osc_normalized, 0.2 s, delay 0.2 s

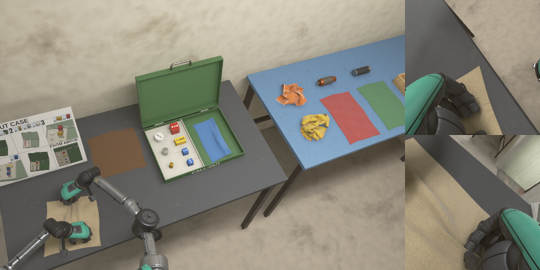R 629 -104 13, 2 6 -100, 18 98 6, 0, tips 16 44 121, 20 58 124, 4 60 124, -12 55 122, -27 58 110. L 438 -63 17, 4 21 -98, 17 96 21, 25, tips 15 -25 124, 21 -64 124, 4 -66 124, -12 -69 121, -28 -70 110. Base. Camera -136 -112 1637, 40 -37 -83, -53 -84 12

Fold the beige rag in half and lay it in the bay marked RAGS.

[0.000, 0.000, 0.000, 0.000, 0.000, 0.000, 1.00, 0.000, 0.000, 0.000, 0.000, 0.000, 0.000, 0.000, 0.000, 0.000, 0.000, 0.000, 0.000, 0.000, 0.000, 0.000, -0.002, -0.002, 0.039, -0.001, -0.004, 0.002, 0.19, 0.000, 0.000, 0.000, 0.002, -0.017, 0.002, 0.000, 0.000, 0.000, 0.000, 0.000, 0.000, 0.000, 0.000, 0.000, 0.000, 0.000, 0.000]
